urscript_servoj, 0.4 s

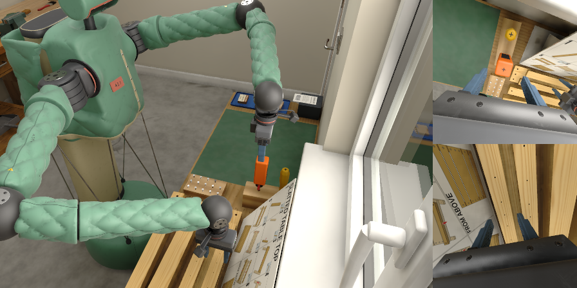R joints 99 70 -112 105 -91 76 -55, 717 -494 81, 0 0 -100, -100 -1 0, 52. L joints 107 8 -103 85 107 -82 78, 777 -185 270, 1 1 -100, 8 -100 -1, 73. Torso joints 604. Base. Camera 903 -1049 1009, -24 73 -64, 95 32 0
servoj([1.7365, 1.2183, -1.9568, 1.8399, -1.5845, 1.3261, -0.9658]) # right
rq_move(135) # right
servoj([1.8740, 0.1420, -1.7949, 1.4833, 1.8631, -1.4260, 1.3632]) # left
rq_move(86) # left
set_torso([0.604])
set_base([0.000, 0.000, 0.0000])

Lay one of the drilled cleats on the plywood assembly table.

servoj([1.7419, 1.2056, -2.0002, 1.8300, -1.5879, 1.2878, -0.9642]) # right
servoj([1.8531, 0.1419, -1.8068, 1.4876, 1.8443, -1.4081, 1.3672]) # left
set_torso([0.602])
